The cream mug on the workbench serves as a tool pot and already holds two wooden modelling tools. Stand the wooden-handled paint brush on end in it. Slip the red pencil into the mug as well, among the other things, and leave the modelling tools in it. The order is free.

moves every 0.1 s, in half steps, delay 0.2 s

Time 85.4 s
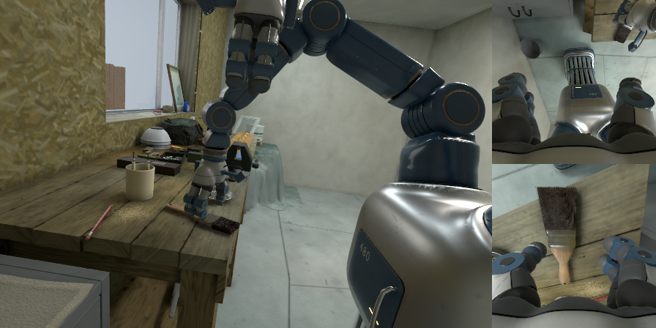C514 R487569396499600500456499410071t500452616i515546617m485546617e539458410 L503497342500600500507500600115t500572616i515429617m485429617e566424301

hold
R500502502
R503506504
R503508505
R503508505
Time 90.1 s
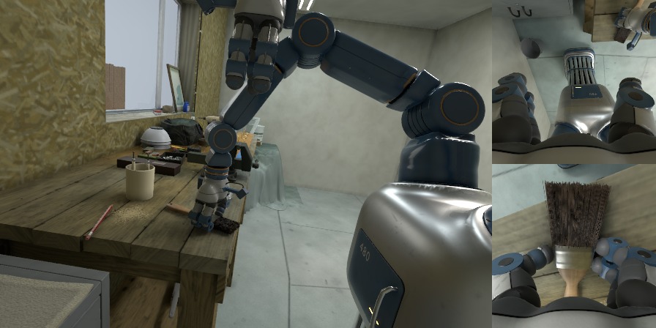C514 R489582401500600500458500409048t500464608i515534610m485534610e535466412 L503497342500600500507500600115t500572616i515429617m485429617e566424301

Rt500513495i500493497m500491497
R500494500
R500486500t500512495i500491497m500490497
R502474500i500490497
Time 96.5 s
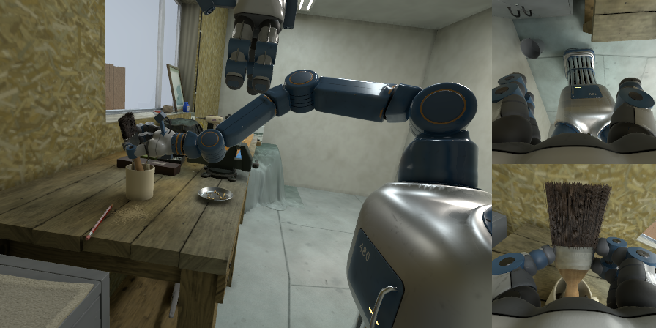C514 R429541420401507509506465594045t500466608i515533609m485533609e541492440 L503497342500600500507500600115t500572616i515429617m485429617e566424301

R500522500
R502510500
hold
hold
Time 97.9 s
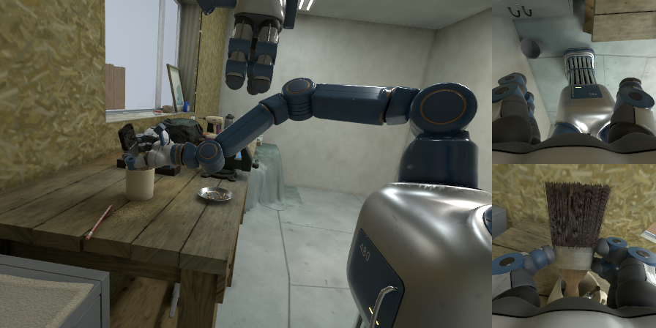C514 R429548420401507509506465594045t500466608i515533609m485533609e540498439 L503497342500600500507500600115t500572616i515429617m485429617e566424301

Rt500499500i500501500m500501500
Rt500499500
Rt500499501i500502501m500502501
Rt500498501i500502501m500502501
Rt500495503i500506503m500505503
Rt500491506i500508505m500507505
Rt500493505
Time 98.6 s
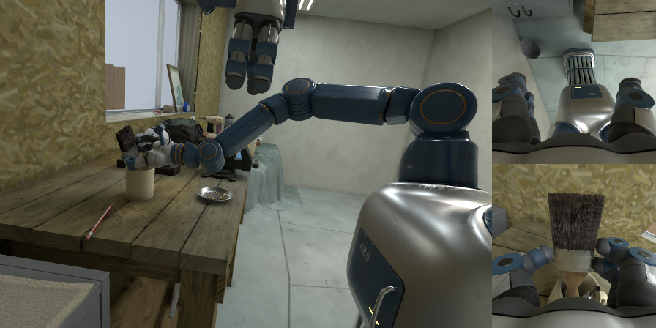C514 R429547420401507509506465594050t500462609i515535610m485536610e540498439 L503497342500600500507500600115t500572616i515429617m485429617e566424301

Rt500495503i500506503m500506503
Ri500503502m500504502
hold
R504498499
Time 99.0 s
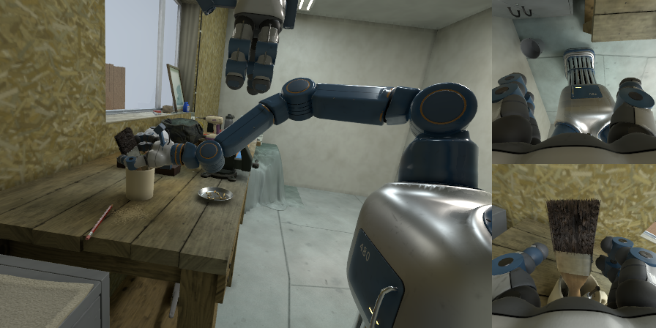C514 R429547420401507509506465594066t500455614i515543615m485543615e540498439 L503497342500600500507500600115t500572616i515429617m485429617e566424301

R522490498
R544482497
R566476495
R582472492
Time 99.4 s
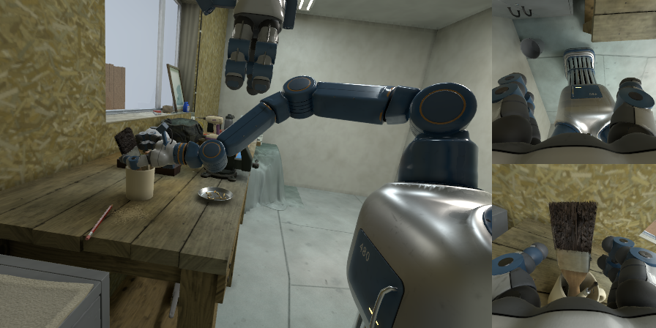C514 R432546419401507509506465594067t500454614i515545616m485545616e541497440 L503497342500600500507500600115t500572616i515429617m485429617e566424301

R598468490
R602468481498496500500
R560472445489480504500
R505478405477462509500t500503498i500497498m500497498
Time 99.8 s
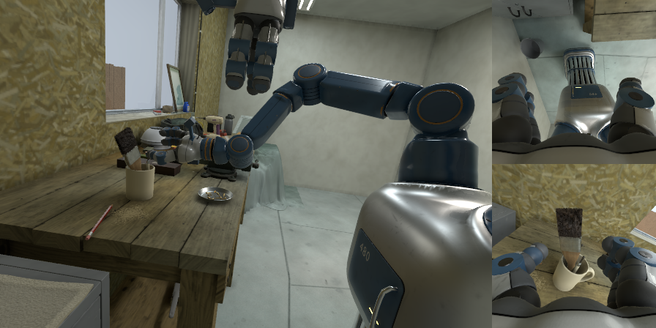C514 R451540417401507509506465594067t500454614i515544616m485545616e548486448 L503497342500600500507500600115t500572616i515429617m485429617e566424301

R467486386473452508500t500508494i500492494m500491494e489540498
R454494385476448505500t500512494i500488494m500488494e479554488
R458508384481448498500t500512495i500489495m500488495e473550477
R464522383487448488500t500511498i500489498m500489498
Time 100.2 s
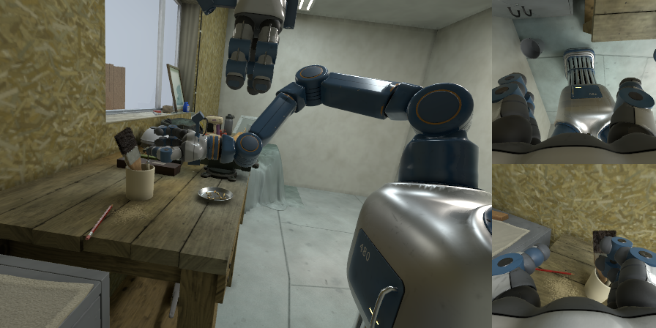C514 R451536397402502480480480596057t500459611i515539613m485539613e550487450 L503497342500600500507500600115t500572616i515429617m485429617e566424301

R467544388496452480500t500510499i500490499m500490499
R470564402505458473500i500491500m500491500
R472572432512474469500t500504498i500497498m500497498
R473572458518486470500t500502500i500498500m500498500
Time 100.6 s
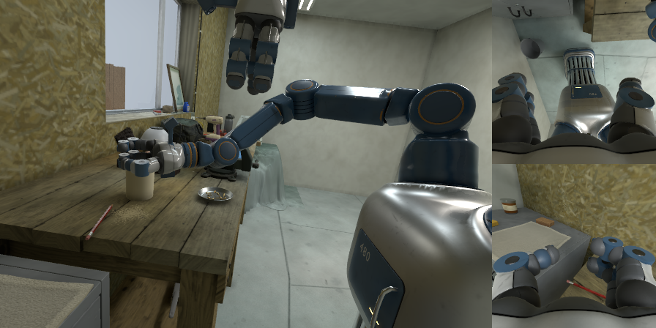C514 R443543373417508445445491583033t500472608i515528610m485527610e543498444 L504497342500600500507500600115t500572616i515429617m485429617e566424301

R472572471521492471500t500501499i500498499m500499499
R458582492529508470500t500505498i500495499m500495499e465504429
R449586510533520471500t500502500i500498500m500498500e462494414
R459564519526520478500t500501500i500499500m500499500e465470409
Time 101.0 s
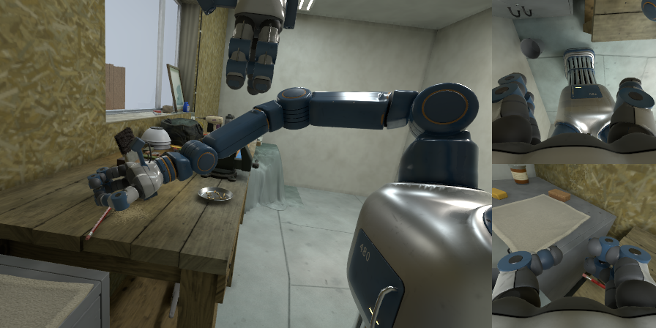C514 R436559364427534441436494576027t500475607i515524609m485524609e537505432 L504497342500600500507500600115t500572616i515429617m485429617e566424301

R468532525518518490500t500504498i500496498m500496498e473456418
R471516528515520495500t500500501i500499500m501500500e481466428
R473516528513520495500t500503499i500497499m500497499e485482434
R471520530516522497500t500500502i500500501m500500501e487490425
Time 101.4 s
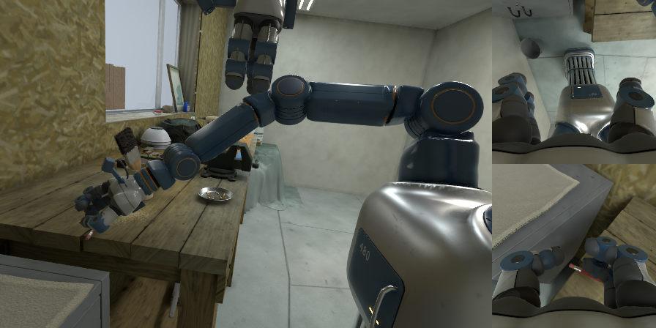C514 R428571368425553459446488583020t500478606i515521608m485521608e529500415 L503497342500600500507500600115t500572616i515429617m485429617e566424301

R467516539518528500500t500501500i500499500m500499500
R468506541517530503500t500499501i500501501m500501501
R473498536513526505500i500500501m500500501
R480496531511522506500
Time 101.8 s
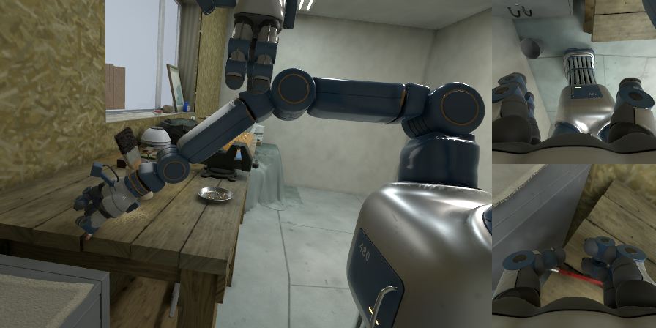C514 R422575374421558477459480589019t500479607i515520609m485521608e527498398 L503497342500600500507500600115t500572616i515429617m485429617e566424301

R484496524507518507500
R491496514505510505500
R497498507502504502500
hold
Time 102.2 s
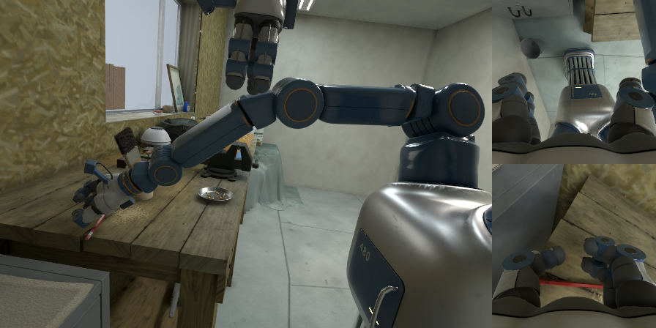C514 R417574381416555496476471592020t500478607i515521610m485521609e527502385 L503497342500600500507500600115t500572616i515429617m485429617e566424301

hold
hold
hold
hold
R502502500
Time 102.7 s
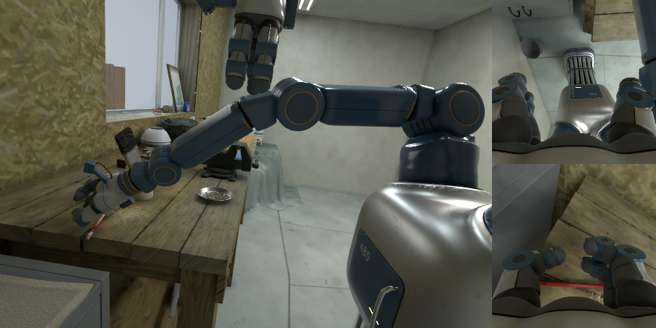C514 R417574382416555497477470593020t500478607i515520610m485521609e527502384 L503497342500600500507500600115t500572616i515429617m485429617e566424301

hold
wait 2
R502500502
R503506504
R503508504
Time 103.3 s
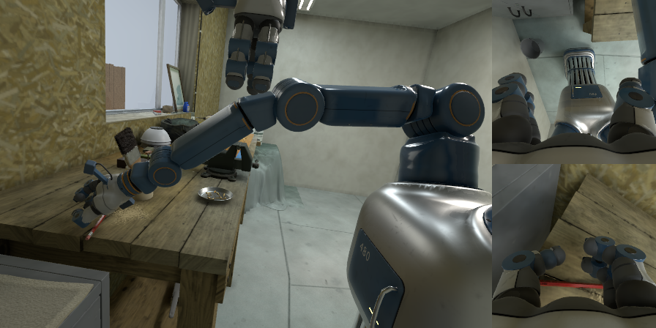C514 R417574382416555497477470593020t500478607i515520610m485521609e527503384 L503497342500600500507500600115t500572616i515429617m485429617e566424301

R503510504
R503510504
R503510504
R503508504
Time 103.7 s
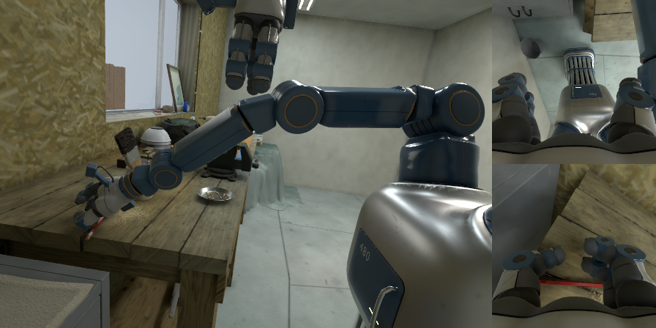C514 R417576382416555497477470593020t500478607i515520610m485521609e527504384 L503497342500600500507500600115t500572616i515429617m485429617e566424301

R502510502
R500510500
R500510500
R500510500
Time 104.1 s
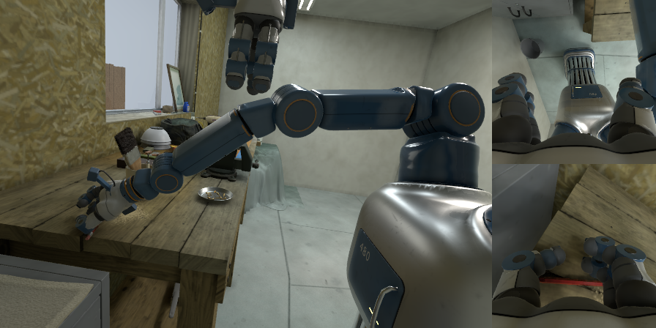C514 R418579383416555497477470593020t500478607i515520610m485521609e528506385 L503497342500600500507500600115t500572616i515429617m485429617e566424301

R502510500
R502512500
R502516500
R500500500t500500501
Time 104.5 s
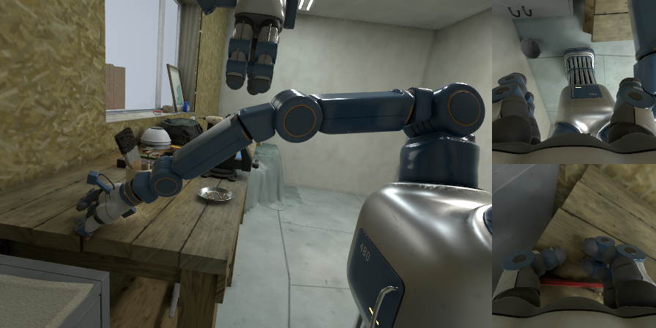C514 R418581383416554497477470593020t500478607i515520610m485521609e528509385 L504497342500600500507500600115t500572616i515429617m485429617e566424301

R500498502
hold
hold
R502500500t500499501
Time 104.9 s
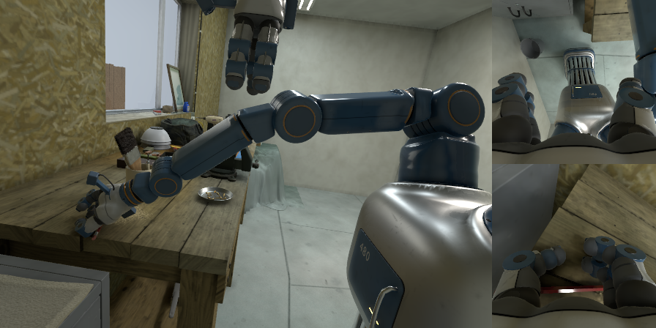C514 R417581383416555497477470593019t500478608i515520610m485521609e528509385 L503497342500600500507500600115t500572616i515429617m485429617e566424301

hold
hold
R500498500
R502494500t500499500
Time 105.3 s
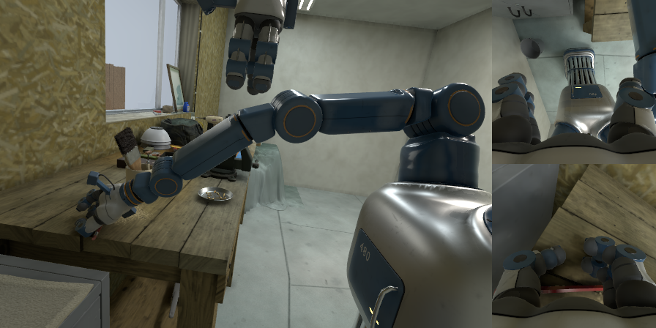C514 R418581383416555497477470593019t500478608i515520610m485521609e528509385 L503497342500600500507500600115t500572616i515429617m485429617e566424301

R506494501
R515496503
R526498505
R534498505t500501500
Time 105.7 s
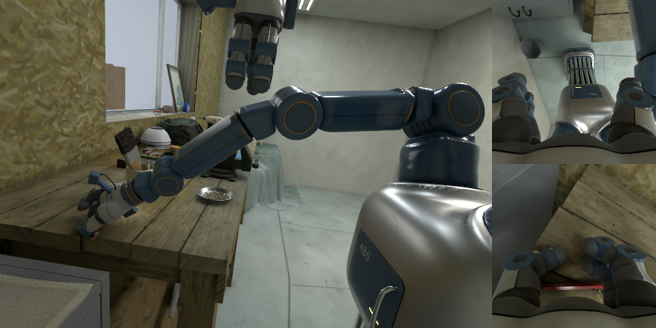C514 R419580383416555497477470593020t500477608i515520610m485521609e528507385 L503497342500600500507500600115t500572616i515429617m485429617e566424301

R540498508
R547500509
R549500509
R549498510
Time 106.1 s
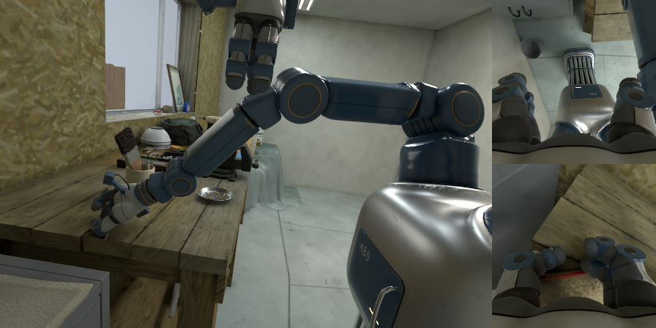C514 R426580384416555497477470593020t500478608i515520610m485521609e528498382 L503497342500600500507500600115t500572616i515429617m485429617e566424301

R547500509e505470485
R542500508
R534500505
R526496505m499500500
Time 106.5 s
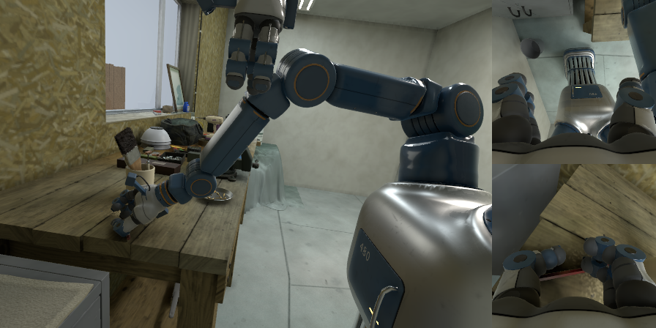C514 R437580386416555497477470592019t500478608i515520610m485521609e528490379 L503497342500600500507500600115t500572616i515429617m485429617e566424301

R515478503
R504462501
R502472498
hold
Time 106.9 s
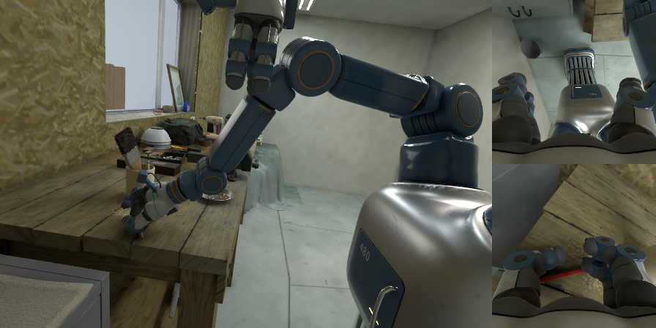C514 R441578387416554497477470593019t500478608i515520610m485521609e529485378 L503497342500600500507500600115t500572616i515429617m485429617e566424301

hold
hold
hold
R500498500
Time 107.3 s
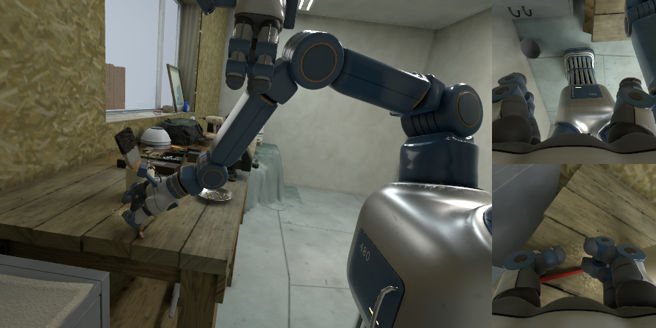C514 R442575387416555497477470593019t500478608i515520610m484521609e530481378 L503497342500600500507500600115t500572616i515429617m485429617e566424301

hold
hold
R502496500507488496500
R505492497517476493500
R509492496522468489500
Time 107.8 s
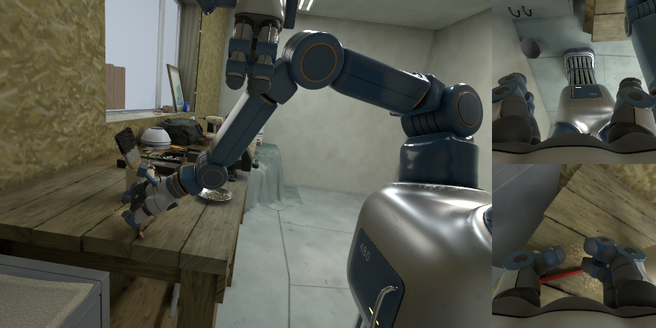C514 R441575387416555497477470593019t500478608i515520610m484521609e530481378 L503497342500600500507500600115t500572616i515429617m485429617e566424301

R511494494524462487500e500480531
R511496492527454484500e501478545
R513496491529450484500e500480553
R511496494526458487500e502484553
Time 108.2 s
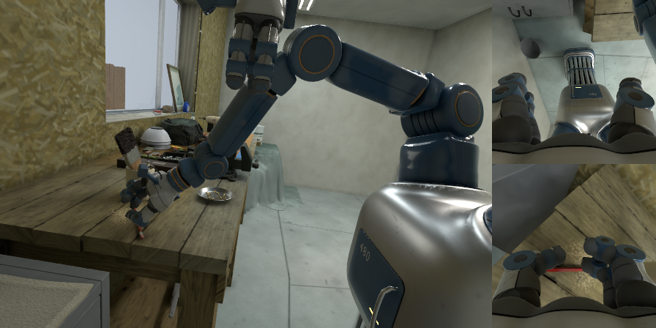C514 R443573386423562487454459579019t500478608i515520610m484521609e530477383 L503497342500600500507500600115t500572616i515429617m485429617e566424301

R511498494520468490500e501490557
R509496494518472490500e504492558
R507496494518470490500e501498526
R509500494520466490500e498502472
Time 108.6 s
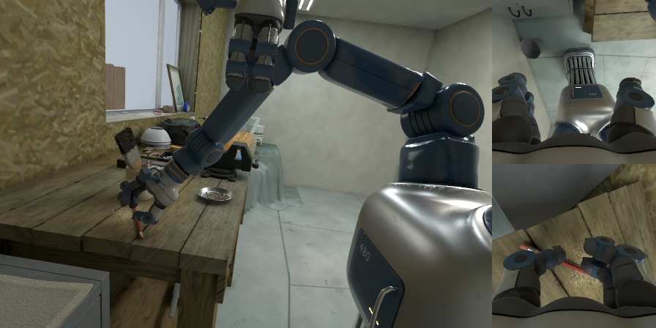C514 R445573384435573478429452552019t500478608i515520610m484521609e530474394 L503497342500600500507500600115t500572616i515429617m485429617e566424301

R512500489524462489500
R514500487528458486500
R514502491529454484500
R515504493529452484500
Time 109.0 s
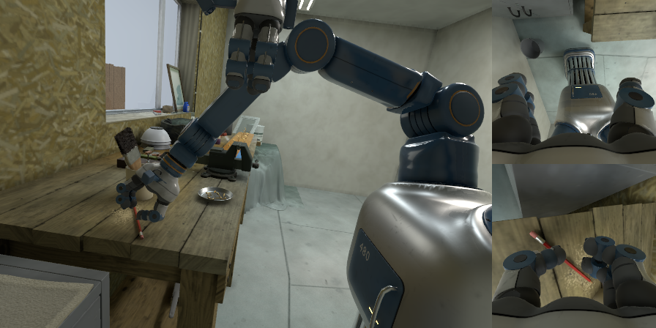C514 R447572383447581475416452524019t500478608i515520610m484521609e530474392 L503497342500600500507500600115t500572616i515429617m485429617e566424301

R513504491529456484500
R511504492526462487500
R509504492522466489500
R507504494518472490500
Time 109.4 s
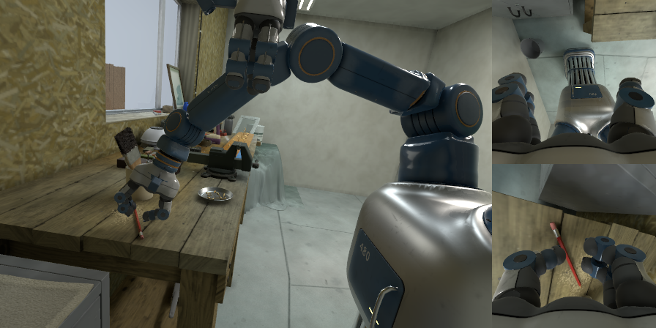C514 R449573381465592479409462484019t500478608i515520610m484521609e530479380 L503497342500600500507500600115t500572616i515429617m485429617e566424301

R505504495515476493500
R505502495509482496500
R504500497507488496500
hold
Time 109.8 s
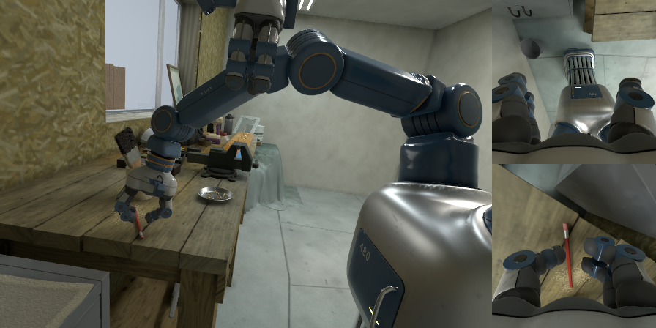C514 R451574380476596486412472461019t500478608i515520610m484521609e530483376 L503497342500600500507500600115t500572616i515429617m485429617e566424301

R500500500502498500500
R500500500
hold
hold
